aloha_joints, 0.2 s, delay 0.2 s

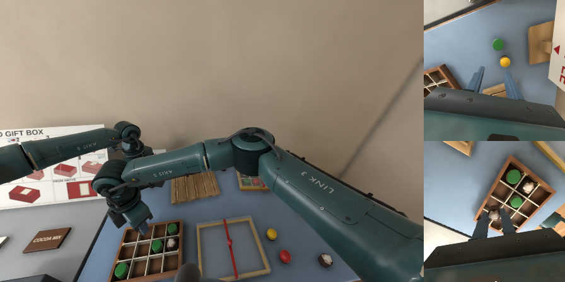R joints 88 -15 -100 77 -90 81 -43, 354 167 79, 0 -1 -100, -70 -71 0, 26. L joints 89 36 -99 80 -88 81 -77, 539 201 88, -1 -1 -100, 86 -51 -1, 44. Torso joints 353. Base. Camera 117 -12 520, 83 -11 -55, -13 -99 0
[1.560, 0.622, -1.720, 1.390, -1.541, 1.419, -1.335, 0.40, 1.543, -0.266, -1.741, 1.338, -1.564, 1.413, -0.756, 0.24, 0.353, 0.000, 0.000, 0.000]

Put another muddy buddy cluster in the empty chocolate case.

[1.560, 0.623, -1.720, 1.392, -1.541, 1.418, -1.334, 0.40, 1.479, -0.275, -1.798, 1.303, -1.610, 1.351, -0.777, 0.20, 0.353, 0.000, 0.000, 0.000]
